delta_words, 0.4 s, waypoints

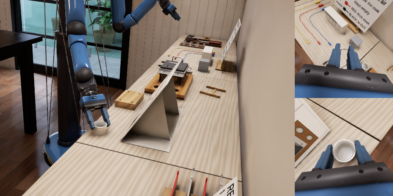R -132 563 1035, 41 64 -64, -84 0 -54, 55. L 230 252 2079, 69 64 35, 45 0 -90, 21. Base. Camera 603, 4 38 92, 100 -10 0

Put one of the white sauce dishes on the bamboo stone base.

R right 1 up 10 away 2 tipaway 0 close 9 L right 0 B500500500
